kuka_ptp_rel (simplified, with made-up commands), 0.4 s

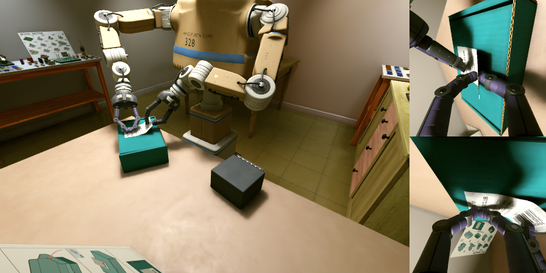R joints 88 22 -120 91 -15 -13 3, 497 -35 91, 41 57 -71, -85 52 -7, 0, tips 0 -5 145, 0 7 145. L joints 47 18 -71 110 -42 -66 94, 425 1 104, 63 -39 -68, -58 35 -74, 0, tips 0 7 145, 0 -6 146. Torso joints 546. Base. Camera 819 564 465, -67 -50 -54, -61 80 2

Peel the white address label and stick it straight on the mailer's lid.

R: PTP_REL {A1 -0.06, A2 -0.01, A3 -0.02, A4 -0.01, A5 0.06, A6 -0.04, A7 -0.05}
R: SET_thumb({thumb_x 0.0, thumb_y 21.1, thumb_z -16.3})
R: SET_index({index_x 0.0, index_y -30.7, index_z -26.6})
L: PTP_REL {A1 17.49, A2 -0.36, A3 -19.75, A4 0.02, A5 -0.20, A6 5.06, A7 21.50}
